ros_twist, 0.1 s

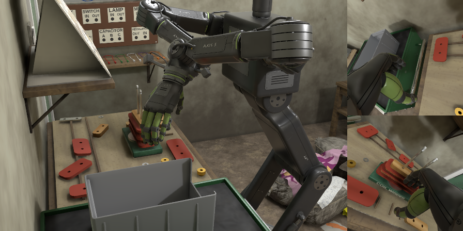R 365 4 120, 14 -3 -99, 99 -2 14, 68, tips 15 6 124, 21 89 125, 4 88 125, -13 89 122, -28 90 109. L 472 291 185, -1 0 -100, -76 -65 1, 78, tips 15 0 124, 21 -93 125, 4 -93 125, -12 -94 121, -27 -94 107. Base. Camera 701 1181 630, -27 -88 -40, -95 30 -1

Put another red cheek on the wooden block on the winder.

right_twist: {linear: {x: -0.024, y: 0.160, z: -0.118}, angular: {x: -0.10, y: 0.28, z: 0.08}}
right_gripper: {position: 0.068}
right_thumb: {thumb_x: 0.000, thumb_y: 0.000, thumb_z: 0.000}
right_index: {index_x: 0.000, index_y: 0.000, index_z: 0.000}
right_middle: {middle_x: 0.000, middle_y: 0.000, middle_z: 0.000}
right_ring: {ring_x: 0.000, ring_y: 0.000, ring_z: 0.000}
right_little: {little_x: 0.000, little_y: 0.000, little_z: 0.000}
left_twist: {linear: {x: 0.000, y: 0.000, z: 0.000}, angular: {x: 0.00, y: 0.00, z: 0.00}}
left_gripper: {position: 0.079}
left_thumb: {thumb_x: 0.000, thumb_y: 0.000, thumb_z: 0.000}
left_index: {index_x: 0.000, index_y: 0.000, index_z: 0.000}
left_middle: {middle_x: 0.000, middle_y: 0.000, middle_z: 0.000}
left_ring: {ring_x: 0.000, ring_y: 0.000, ring_z: 0.000}
left_little: {little_x: 0.000, little_y: 0.000, little_z: 0.000}
cmd_vel: {linear: {x: 0.000, y: 0.000}, angular: {z: 0.00}}
